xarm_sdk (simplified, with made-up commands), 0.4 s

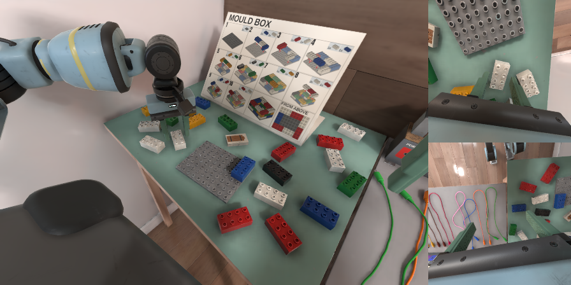R 417 -115 209, 0 0 -100, 0 100 0, 110. L 469 356 35, 0 1 -100, -82 58 1, 45. Base. Head 35 44. Camera 209 47 374, 59 41 -69, 57 -82 0
right.set_servo_cartesian([416.8, -114.6, 209.1, 179.9, 0.0, 179.9])
right.set_gripper_position(850)
left.set_servo_cartesian([469.0, 355.7, 35.0, 179.6, 0.2, -125.3])
left.set_gripper_position(345)
base.move(0.0, 0.0, 0.0)
head.move(34.7, 43.9)

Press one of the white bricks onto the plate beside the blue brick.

left.set_servo_cartesian([468.7, 355.5, 17.8, 179.5, 0.0, -125.4])
base.move(-0.1, 0.2, 0.0)
